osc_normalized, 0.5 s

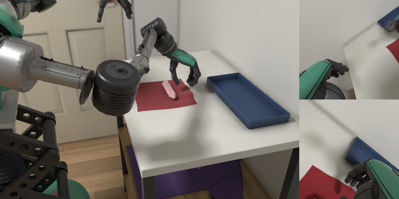R 616 -58 40, -1 0 -100, 99 -13 -1, 28, tips 15 27 124, 21 69 125, 4 71 125, -12 70 122, -28 71 109. L 451 211 218, 0 0 -100, -100 0 0, 96, tips 15 12 123, 21 -106 124, 4 -106 125, -12 -107 122, -28 -104 102. Base. Camera 229 -871 490, 27 82 -50, 94 -33 -3

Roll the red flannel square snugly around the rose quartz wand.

[0.064, -0.007, -0.148, 0.000, 0.000, 0.000, 0.40, -0.002, -0.021, 0.006, -0.001, 0.000, 0.003, 0.000, -0.010, 0.002, 0.000, 0.000, 0.000, 0.000, 0.000, 0.000, 0.000, 0.000, 0.000, 0.000, 0.000, 0.000, -1.00, 0.000, 0.000, 0.000, 0.000, 0.000, 0.000, 0.000, 0.000, 0.000, 0.000, 0.000, 0.000, 0.000, 0.000, 0.000, 0.000, 0.000, 0.000]
